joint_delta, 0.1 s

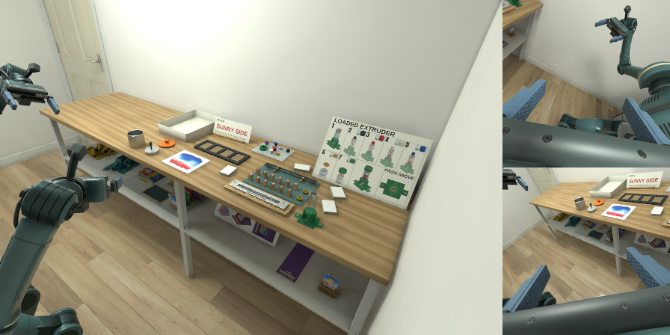R joints -2 54 46 118 -67 88 -27, 369 -352 1130, 54 73 -41, 78 -62 -6, 110. L joints 54 40 -17 102 -60 89 -12, 425 137 1177, -8 -93 -36, -92 -7 39, 110. Torso joints 385. Base. Camera 181 -971 1510, 68 52 -52, 63 -78 4

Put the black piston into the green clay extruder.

R501501498499500499499500 L501499499498500501500500 B533492476
